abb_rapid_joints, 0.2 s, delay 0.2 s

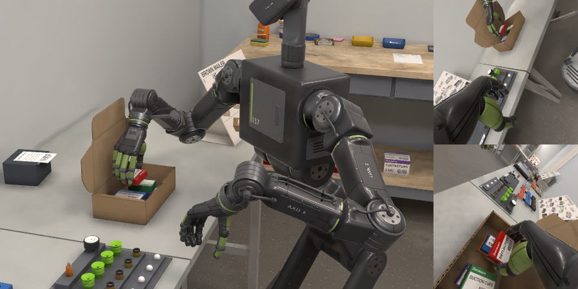R joints 10 43 0 130 61 -88 -12, 388 -243 953, 5 -4 -100, 71 70 1, 65, tips 15 9 124, 21 91 128, 4 88 126, -13 87 122, -28 89 109. L joints 29 58 -19 114 89 -79 -48, 423 250 977, 18 2 -98, -19 98 -2, 52, tips 15 -13 124, 21 -81 125, 4 -80 125, -12 -81 121, -28 -83 109. Torso joints 451. Base. Camera 1034 1321 1704, -47 -80 -36, -86 50 1
T_ROB_R: MoveAbsJ [9.7,43.3,-0.1,129.5,61.0,-88.3,-11.9], vmax, fine, tool0;
T_ROB_R: g_MoveTo 65.1;
T_ROB_R: Set_thumb [14.5,9.3,124.2];
T_ROB_R: Set_index [21.1,90.9,127.7];
T_ROB_R: Set_middle [4.0,87.9,125.7];
T_ROB_R: Set_ring [-12.5,86.7,121.6];
T_ROB_R: Set_little [-27.9,88.9,109.3];
T_ROB_L: MoveAbsJ [28.9,57.9,-19.3,113.7,88.8,-78.7,-47.6], vmax, fine, tool0;
T_ROB_L: g_MoveTo 52.0;
T_ROB_L: Set_thumb [14.8,-13.4,124.4];
T_ROB_L: Set_index [21.0,-80.6,125.1];
T_ROB_L: Set_middle [4.1,-80.2,125.2];
T_ROB_L: Set_ring [-11.9,-80.8,121.1];
T_ROB_L: Set_little [-27.7,-82.6,109.5];
Set_torso [451.3];
Set_base [0.0,0.0,0.0];

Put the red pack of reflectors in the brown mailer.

T_ROB_R: MoveAbsJ [7.3,40.0,-5.3,126.1,52.4,-81.5,-15.4], vmax, fine, tool0;
T_ROB_R: g_MoveTo 50.3;
T_ROB_R: Set_thumb [13.9,29.3,122.1];
T_ROB_R: Set_index [20.8,89.3,128.4];
T_ROB_R: Set_middle [4.3,72.2,123.4];
T_ROB_R: Set_ring [-12.7,83.8,121.5];
T_ROB_R: Set_little [-27.4,89.4,109.3];
T_ROB_L: MoveAbsJ [28.9,58.0,-19.2,113.7,89.0,-78.7,-47.5], vmax, fine, tool0;
T_ROB_L: g_MoveTo 52.3;
T_ROB_L: Set_thumb [14.7,-13.5,124.4];
T_ROB_L: Set_index [21.1,-80.7,124.9];
T_ROB_L: Set_middle [4.1,-80.2,124.9];
T_ROB_L: Set_ring [-11.9,-80.9,121.1];
T_ROB_L: Set_little [-27.8,-81.8,109.1];
Set_torso [450.5];
Set_base [0.1,0.0,0.0];
